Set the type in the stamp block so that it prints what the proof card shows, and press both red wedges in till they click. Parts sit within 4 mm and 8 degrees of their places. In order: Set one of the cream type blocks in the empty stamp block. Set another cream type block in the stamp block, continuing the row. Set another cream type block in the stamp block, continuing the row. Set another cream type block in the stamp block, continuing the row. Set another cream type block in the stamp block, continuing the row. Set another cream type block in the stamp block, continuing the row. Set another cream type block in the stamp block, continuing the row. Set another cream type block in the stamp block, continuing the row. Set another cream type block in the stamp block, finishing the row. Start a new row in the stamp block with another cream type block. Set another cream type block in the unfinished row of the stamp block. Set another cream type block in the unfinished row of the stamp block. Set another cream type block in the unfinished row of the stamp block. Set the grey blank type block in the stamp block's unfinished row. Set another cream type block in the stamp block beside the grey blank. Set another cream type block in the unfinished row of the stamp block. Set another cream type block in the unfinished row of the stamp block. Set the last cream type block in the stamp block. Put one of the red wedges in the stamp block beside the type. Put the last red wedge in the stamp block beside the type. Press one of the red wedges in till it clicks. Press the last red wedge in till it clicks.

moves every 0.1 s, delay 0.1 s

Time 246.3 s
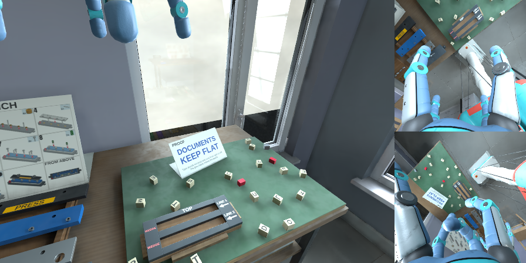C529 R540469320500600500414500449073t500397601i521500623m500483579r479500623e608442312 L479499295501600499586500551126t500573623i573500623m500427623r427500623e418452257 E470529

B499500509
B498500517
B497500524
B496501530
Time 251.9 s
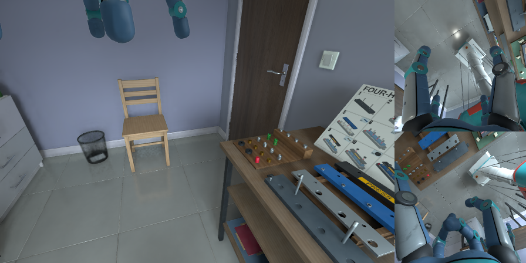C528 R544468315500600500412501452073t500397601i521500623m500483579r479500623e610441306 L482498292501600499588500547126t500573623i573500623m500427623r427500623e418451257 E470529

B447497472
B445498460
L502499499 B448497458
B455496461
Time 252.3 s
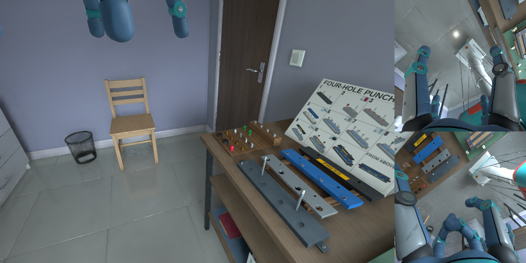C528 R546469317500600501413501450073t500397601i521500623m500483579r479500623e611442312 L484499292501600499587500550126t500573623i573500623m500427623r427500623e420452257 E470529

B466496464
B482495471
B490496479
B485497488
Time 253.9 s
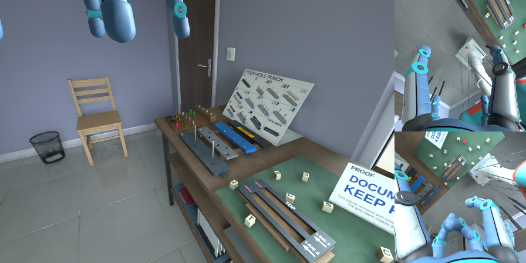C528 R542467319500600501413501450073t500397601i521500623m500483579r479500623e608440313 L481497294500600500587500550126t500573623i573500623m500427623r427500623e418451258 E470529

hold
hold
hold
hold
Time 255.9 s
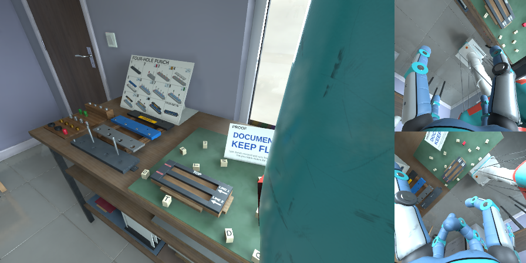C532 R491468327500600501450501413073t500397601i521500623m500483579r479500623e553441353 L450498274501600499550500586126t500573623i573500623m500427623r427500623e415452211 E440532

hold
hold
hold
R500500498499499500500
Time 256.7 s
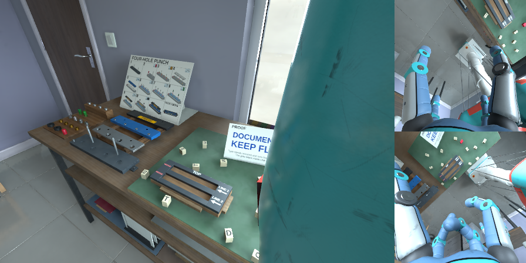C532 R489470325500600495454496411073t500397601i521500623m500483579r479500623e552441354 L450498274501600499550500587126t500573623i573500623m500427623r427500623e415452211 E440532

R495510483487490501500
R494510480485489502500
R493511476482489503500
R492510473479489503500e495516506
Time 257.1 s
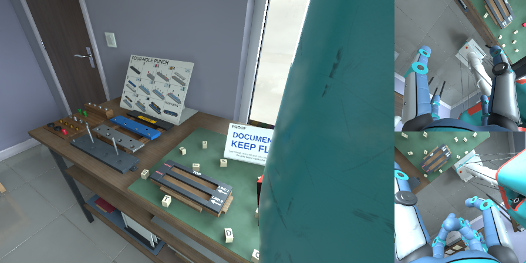C532 R487475316500597475469476408073t500397601i521500623m500483579r479500623e551444355 L450498274501600499550500587126t500573623i573500623m500427623r427500623e415452211 E440532

R492509472477489505500
R491507471475489507500
R490504470473491508500
R489501471471494509500 L501499499
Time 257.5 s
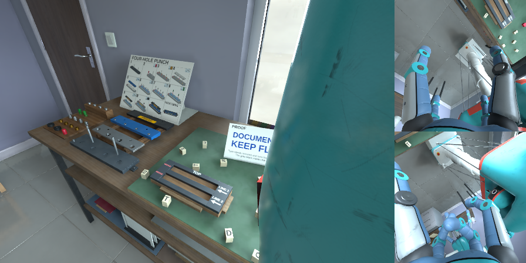C532 R483478304500582443487443419073t500397601i521500623m500483579r479500623e550451357 L450498274501600499550500587126t500573623i573500623m500427623r427500623e415451211 E440532

R486498474470497511500
R484495477470500513500
R481493482470504514500
R477492489470509514500
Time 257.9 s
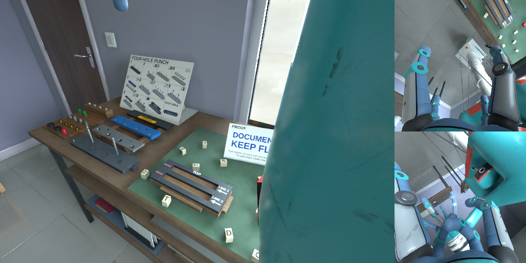C532 R476477292492549413502413451073t500397601i521500623m500483579r479500623e550459359 L450498274501600499550500587126t500573623i573500623m500427623r427500623e415452211 E440532

R474493498471514513500
R472496507473519512500
R470501516476523510500
R469508525479527507500
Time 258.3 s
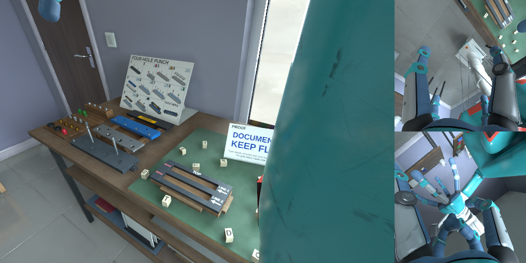C532 R463474293465506406513401489073t500397601i521500623m500483579r479500623e552471359 L450498274501600499550500587126t500573623i573500623m500427623r427500623e415452211 E440532

R470518533483530503500e518529496
R474529539487532499500e520525494
R480541544490533494500e522525492
R487554546493534489500e525526490
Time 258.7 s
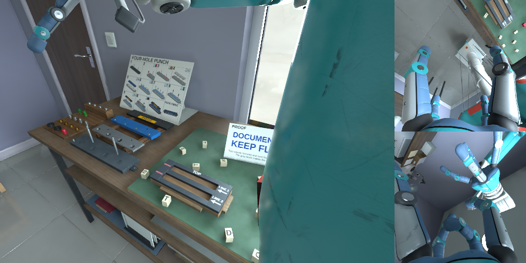C532 R450482309428484432515401507073t500397601i521500623m500483579r479500623e559484358 L450498274501600500550500587126t500573623i573500623m500427623r427500623e415451211 E440532

R497566546497533484500e526527487
R507577543500530478500e528523486
R518583537501526472500
R527582527503520468500
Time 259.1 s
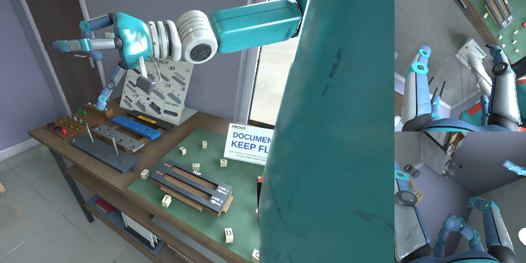C532 R449514330404506473492401509073t500397601i521500623m500483579r479500623e570495353 L450498274501600499550500587126t500573623i573500623m500427623r427500623e415452211 E440532

R531572516504514468500e518509490
R533560508504509469500e513509491
R534551501503505469500e508507494
R534541499504503471500e504501498
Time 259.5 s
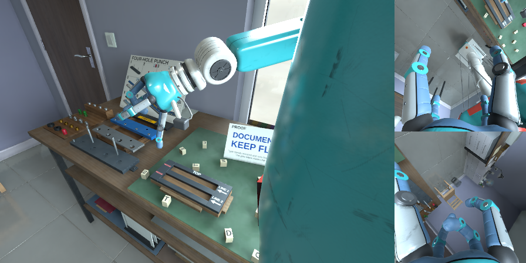C532 R462545337414550492450414510073t500396601i521500623m500483579r479500623e578499348 L450498274501600499550500587126t500573623i573500623m500427623r427500623e415452211 E440532

R534534497504501473500e501501499
R534527497503500474500e500500500
R534521496503499475500e499500501
R533516496503498477500e498499501
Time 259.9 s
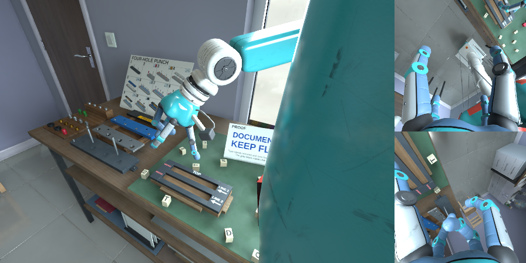C532 R477560335440580496420440508073t500396601i521500623m500483579r479500623e579500347 L450498274501600499550500587126t500573623i573500623m500427623r427500623e415452211 E440532

R533512496503498479500e498500500
R532508496503497480500e498500501
R530506496502497481500e498501501
R528503497502497483500e497500501
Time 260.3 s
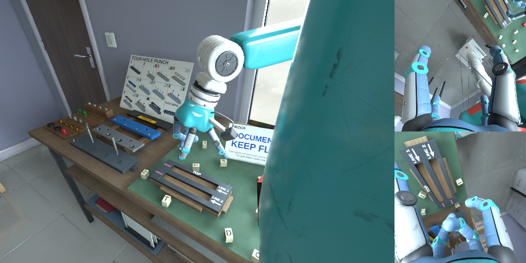C532 R491566334467594498406467503073t500396601i521500623m500483579r479500623e579499348 L450498274501600499550500587126t500573623i573500623m500427623r427500623e415452211 E440532

R525501497502497485500e498499501
R523500498502497487500e498499501
R520499499501497488500e499500501
R518499499501498490500e499501500
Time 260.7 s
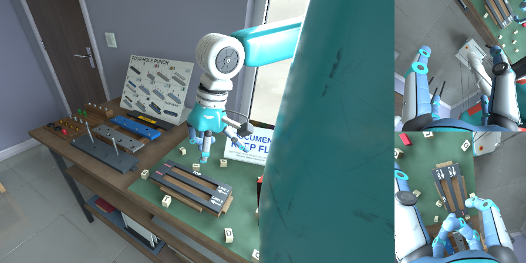C532 R502567333488599499401488498073t500396601i521500623m500483579r479500623e578499348 L450498274501600499550500587126t500573623i573500623m500427623r427500623e415452211 E440532

R514498499501498492500e499501500
R510498499500499494500e499501500
R507498499500499496500
hold
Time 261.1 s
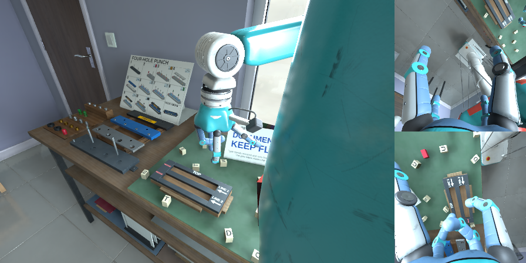C532 R508567332499600500400499495073t500396601i521500623m500483579r479500623e578499348 L450498274501600499550500587126t500573623i573500623m500427623r427500623e415452211 E440532

hold
R502506495
R504516488
R506525478500501500500
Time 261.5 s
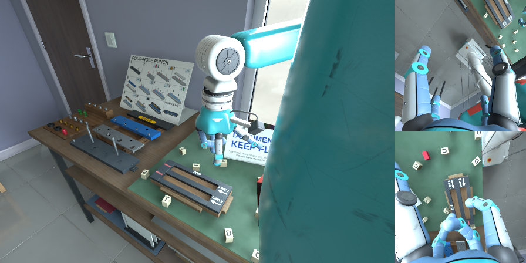C532 R509569331500600500400500495073t500396601i521500623m500483579r479500623e578500348 L450498274501600499550500587126t500573623i573500623m500427623r427500623e415452211 E440532

R508531471501501500500
R509535466501501501500
R510536465
R510536466501501500500
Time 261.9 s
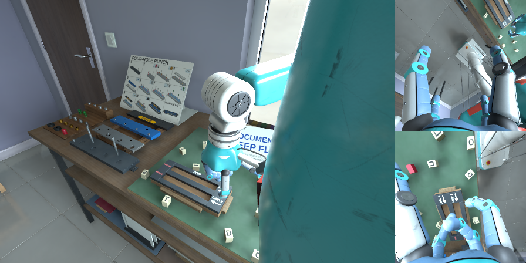C532 R512584319500600501400500497073t500396601i521500623m500483579r479500623e579511342 L450498274501600499550500587126t500573623i573500623m500427623r427500623e415452211 E440532

R509534468501501500500
R507527476
R505519484
R502510493
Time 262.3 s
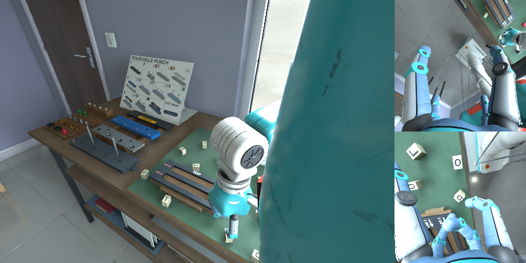C532 R515597307500600502400500498073t500396601i521500623m500483579r479500623e580523333 L450498274501600499550500587126t500573623i573500623m500427623r427500623e415452211 E440532

hold
R500499500
hold
R501499500
R502502501
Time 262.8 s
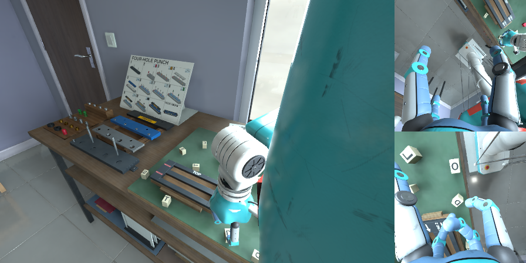C532 R515599306500600502400500498073t500396601i521500623m500483579r479500623e580524331 L450498274501600499550500587126t500573623i573500623m500427623r427500623e415452211 E440532

R503505502
R503508501
R503510501500499501500
R503511501
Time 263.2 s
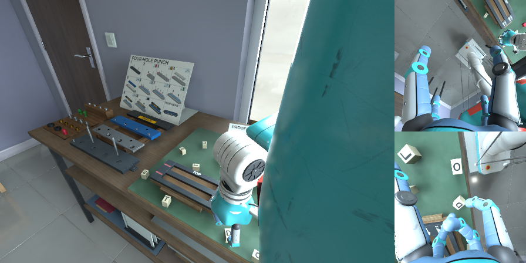C532 R516602306500600502400500497073t500396601i521500623m500483579r479500623e580525331 L450498274501600499550500587126t500573623i573500623m500427623r427500623e415452211 E440532

R502510501
R501507500
R500504499
R500501499
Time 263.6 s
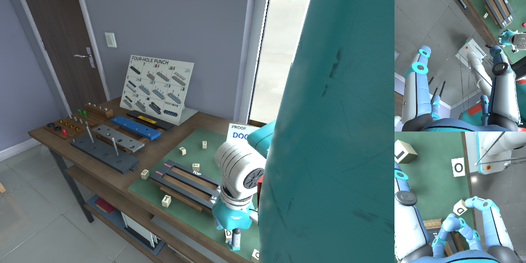C532 R517606307499600502400499497073t500396601i521500623m500483579r479500623e581525330 L450498274501600499550500587126t500573623i573500623m500427623r427500623e415452211 E440532

hold
hold
Ri496500501r504500501
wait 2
Ri495500500r505500500
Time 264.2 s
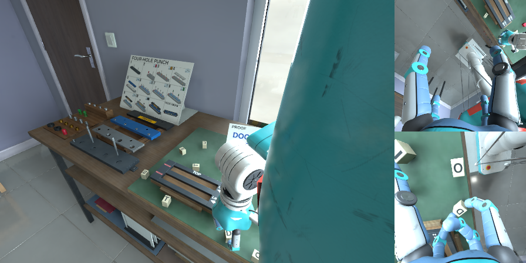C532 R517606307499600502400499497073t500396601i519500624m500483579r481500624e581526330 L450498274501600499550500587126t500573623i573500623m500427623r427500623e415452211 E440532

Ri495500499r505500499
Rr505500499
Ri493500498r507500498
Ri492500497r508500497
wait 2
R500494501499497500500
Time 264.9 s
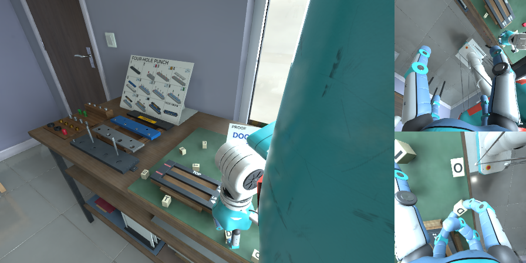C532 R517606307499600502400499497073t500396600i516500625m500483579r484500625e581526330 L450498274501600499550500587126t500573623i573500623m500427623r427500623e415452211 E440532

R500489503499492500500
R498486509500482500500
R498485514500471499500
R496485519500460499500
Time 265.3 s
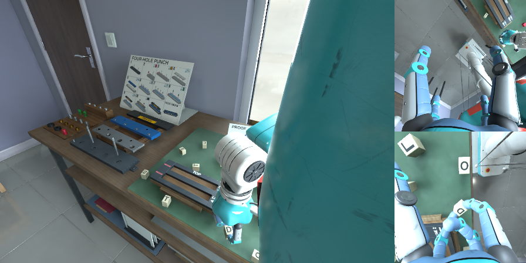C532 R516603309499600501401499483073t500396600i516500625m500483579r484500625e580522333 L450498274501600499550500587126t500573623i573500623m500427623r427500623e415452211 E440532

R496486523500453499500
R496488524499449499500
R496490525499448499500
R496492525500448500500
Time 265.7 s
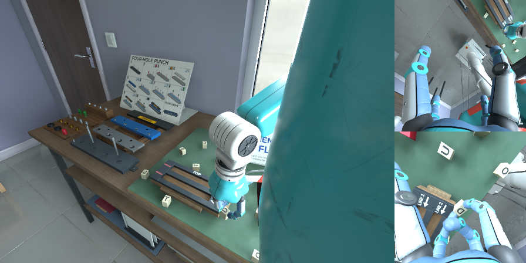C532 R514597317499600501433500426073t500396600i516500625m500483579r484500625e573511345 L450498274501600499550500587126t500573623i573500623m500427623r427500623e415452211 E440532

R496494525500447500500
R496495524499446499500
R495497525499447499500
R495498524500448500500
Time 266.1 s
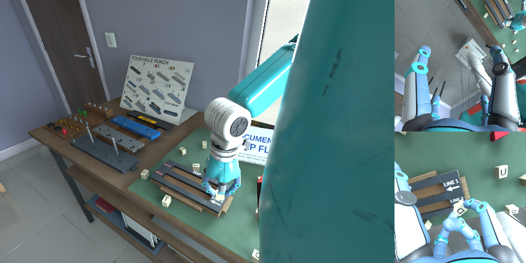C532 R512595328499600501505501400073t500396600i516500625m500483579r484500625e567500352 L450498274501600499550500587126t500573623i573500623m500427623r427500623e415452211 E440532

R496498523500450500500
R497498520500456499500
R497498517500464500500
R498499510500476500500
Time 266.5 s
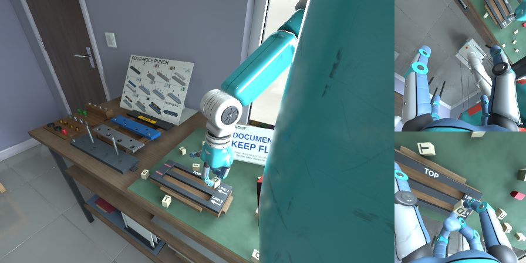C532 R510595338499600501569502428073t500396600i516500625m500483579r484500625e563493355 L450498274501600499550500587126t500573623i573500623m500427623r427500623e415452211 E440532

R500499505500487500500
R501499501500495500500
hold
hold
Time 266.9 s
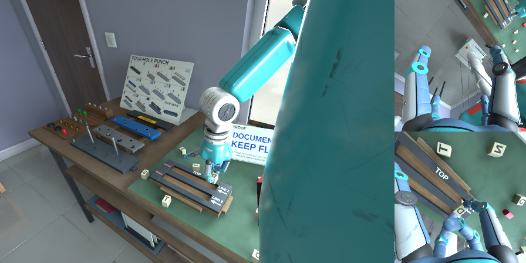C532 R509595341498600501584502446073t500396600i516500625m500483579r484500625e562492356 L450498274501600499550500587126t500573623i573500623m500427623r427500623e415452211 E440532

R500499500500500500500
hold
hold
R501503499500499500500
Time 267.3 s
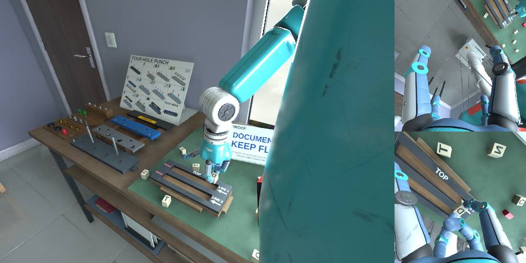C532 R509595341498600501585502447073t500396600i516500625m500483579r484500625e562492356 L450498274501600499550500587126t500573623i573500623m500427623r427500623e415452211 E440532

R502507499500498500500
R502509498
R500507497
R499506497
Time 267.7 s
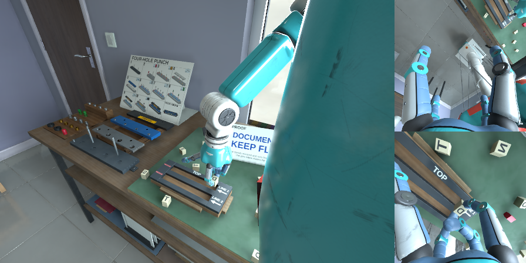C532 R510598341498600501585502448073t500396600i516500625m500483579r484500625e561494355 L450498274501600499550500587126t500573623i573500623m500427623r427500623e415452211 E440532

R500505497
R501505497
R502505499
R502503500
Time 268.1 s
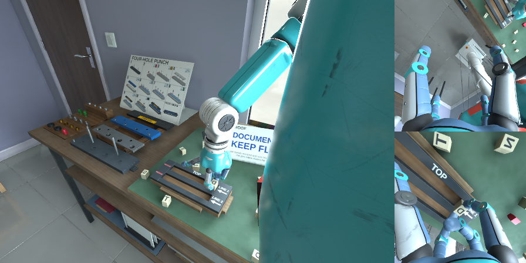C532 R509601340498600501585502448073t500396600i516500625m500483579r484500625e560496355 L450498274501600499550500587126t500573623i573500623m500427623r427500623e415452211 E440532

hold
hold
Rt500500499i504500500r496500500
Rt500500499
Rt500499500
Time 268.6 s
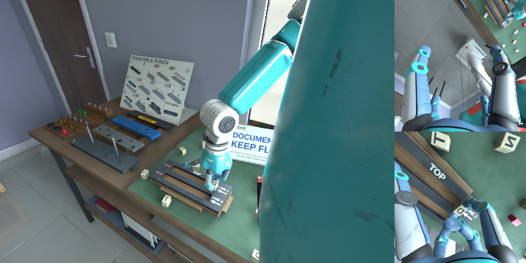C532 R510602340498600501585502448072t500398602i518500624m500483579r483500624e560497355 L450498274501600499550500587126t500573623i573500623m500427623r427500623e415452211 E440532

Ri503500500r497500500
hold
Ri501500499r498500499
Ri501500499r499500499
hold
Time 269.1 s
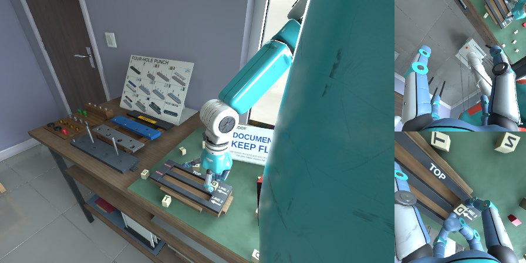C532 R510602340498600501585502448073t500396601i521500624m500483579r479500624e560497355 L450498274501600499550500587126t500573623i573500623m500427623r427500623e415452211 E440532

hold
R503490494500505500500
R506481486500513500500
R512481473500527500500
R518487461500539500500
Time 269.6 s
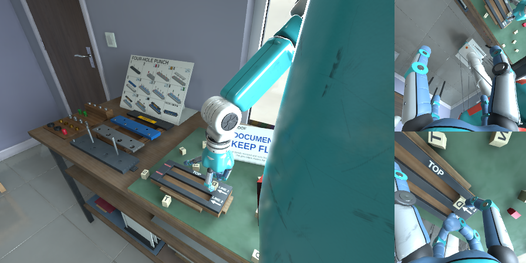C532 R511598337498600501581502441073t500396601i521500623m500483579r479500623e562495355 L450498274501600499550500587126t500573623i573500623m500427623r427500623e415452211 E440532

R521494454500547500500
R522499451500550501500
R522502450500551501500
R522504450500552500500
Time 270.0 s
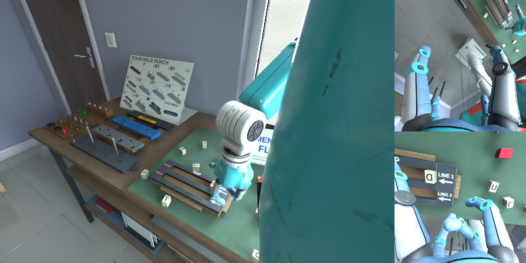C532 R519595319499600500529501404073t500396601i521500623m500483579r479500623e571500351 L450498274501600499550500587126t500573623i573500623m500427623r427500623e415452211 E440532

R521506453500550500500
R520506457500545500500e529532466
R514504469500533501500
R509503481500520501500
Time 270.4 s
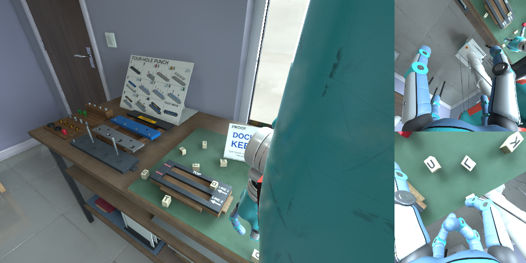C532 R529598299499600500458500409073t500396601i521500623m500483579r479500623e582514339 L450498274501600499550500587126t500573623i573500623m500427623r427500623e415452211 E440532

R504502492500509500500
hold
R500499500
R500499500500500500500
